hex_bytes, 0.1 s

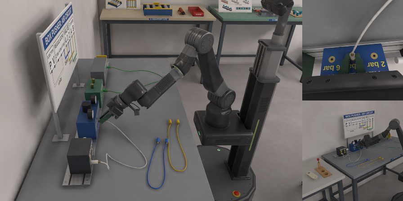R -209 732 990, -70 71 -6, 7 -1 -100, 13. Base. Camera 791, 1 53 85, 100 -3 0

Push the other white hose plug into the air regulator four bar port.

80780B7F8809808803BD7800800800
